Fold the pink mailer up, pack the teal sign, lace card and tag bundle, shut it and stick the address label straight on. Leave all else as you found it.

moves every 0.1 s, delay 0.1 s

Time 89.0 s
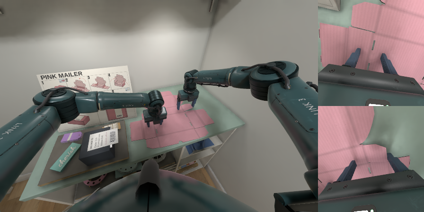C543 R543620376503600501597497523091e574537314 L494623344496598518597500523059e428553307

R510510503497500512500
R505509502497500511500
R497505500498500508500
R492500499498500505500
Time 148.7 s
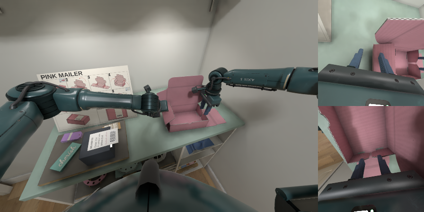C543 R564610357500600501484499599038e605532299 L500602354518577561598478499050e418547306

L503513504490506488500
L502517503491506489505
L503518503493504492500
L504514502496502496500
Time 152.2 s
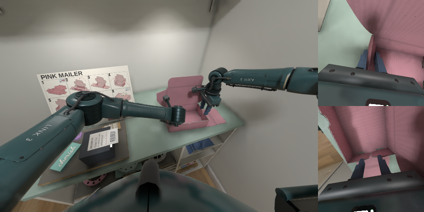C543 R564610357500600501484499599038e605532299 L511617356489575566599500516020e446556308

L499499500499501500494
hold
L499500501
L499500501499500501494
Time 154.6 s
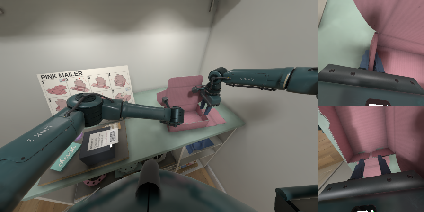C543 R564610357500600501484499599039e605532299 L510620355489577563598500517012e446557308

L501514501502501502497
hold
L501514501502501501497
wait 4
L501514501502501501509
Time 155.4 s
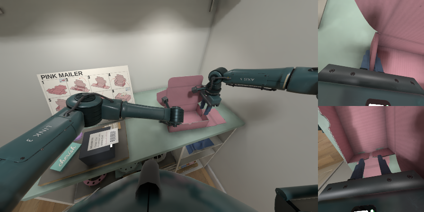C543 R564610357500600501484499599039e605532299 L510620355489577563599500517009e445557308

hold
L501513501502501501509
hold
L501511501
L501509501
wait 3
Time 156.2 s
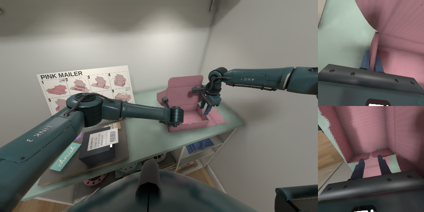C543 R564610357500600500484500599039e605532299 L510621355489577563599500517010e445557308

hold
R505491497499505500497 L501506501503501501507
R509478495499510501521 L501504501
R511478498499518501500 L498504500
R511490501499525500500e503493496 L495504499503499500500
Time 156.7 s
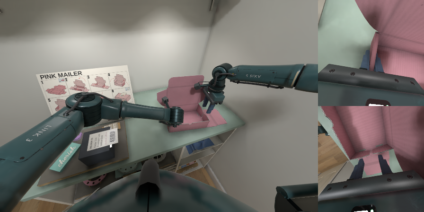C543 R567604355499600500494500600047e607530296 L510620355490577563599500516009e445557307

R509498504499529500500e500495499 L490505498502498501500
R506500504499530501500e500499500 L485505496501498501500
R504501504498531501500e499499500 L483505495
R504502505498531501500 L483505495502499501500
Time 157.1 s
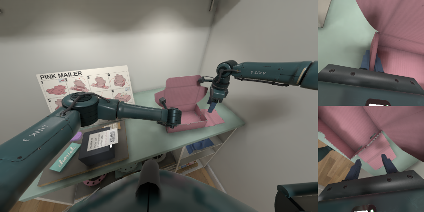C543 R570603356498600499536502593060e607528295 L506620354489577563598499518009e442556308

R504501506499530500500 L484505495502498501500
R505501505499530500500 L483505496
R504501505499530501500 L483505496502499502500
R504502506499530501500 L483504495502498502500
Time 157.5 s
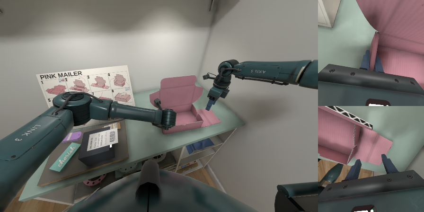C543 R572603359496600498573504568060e607528296 L500620352487577563598499521009e437556308

R503503507499529500500 L483505495
R503506506499527500500 L484505496502499501500
R502515504499521501500 L487505497502499501500
R502526503499514501500e496508505 L491505498
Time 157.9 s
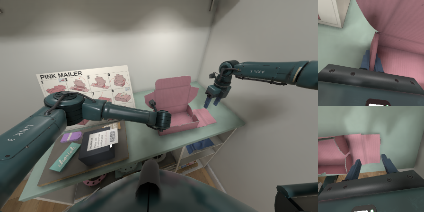C543 R573604361495600498594505533060e606529296 L495620349486577562597499524009e432555307

R501529502500507500500 L494506500
R500524501 L496508500
R500514500 L496509500
R500505500500500500500
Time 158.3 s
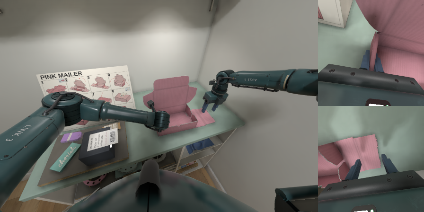C543 R574615361494600499597506524060e605533298 L493621349485577562597499524009e430555307

hold
hold
R501514502500499500500 L499508500502500502500
R502526503500498500500 L501508501502499502500
R501525502
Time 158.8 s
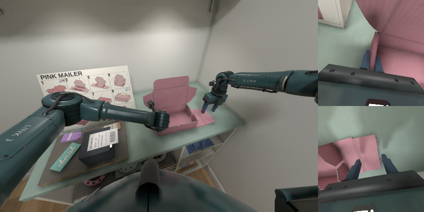C543 R574618362494600499597506524060e604534299 L494621349485577562597499524009e431556307

R499515501 L500508501503499501500
R496507500
R494504499
R492504498
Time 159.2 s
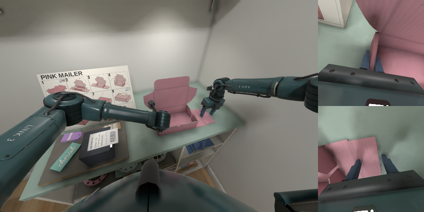C543 R574624362495600499597505525061e603538301 L494621349484577562597500525009e431556307

R490503497
R492502498500499498500
R496499499501500495500
R496498499502500491500
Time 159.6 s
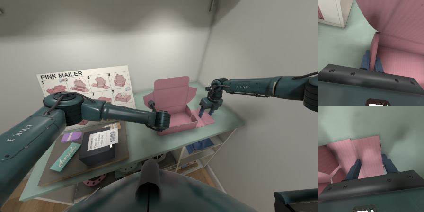C543 R572624362497600499597503525061e602537301 L494621349484577562597500525009e431556307

R495495499503499488500e492493505
R491487498502499490500e494492503
R486480496501500493500e495490502
R482481495502500491500e491492505
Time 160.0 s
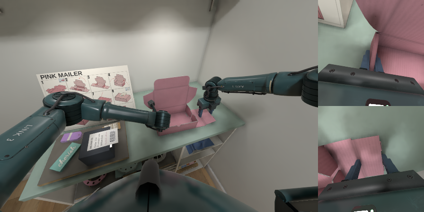C543 R571621361513599503596486525062e599534303 L494621349484577562597500525009e431555307

R481488495503499489500e487496508
R485496496501499493500e490499506
hold
hold
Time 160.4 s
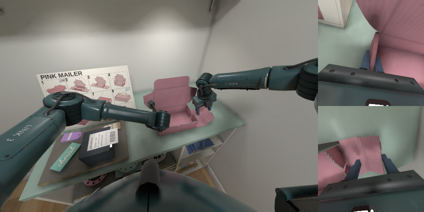C543 R566614360528596507593471524062e595531305 L494621349484577562597500525009e431556307

hold
R506506502497499510500
R516508505495499517500
R520514506494500520500
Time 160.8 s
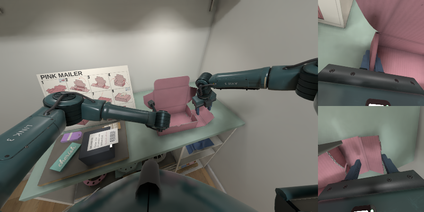C543 R567614361524597506594475525061e597532304 L494621349484577562597500525009e431556307

R516516505495500519500
R509517503495500519500
R503515502495500518500
R495507499497500513500
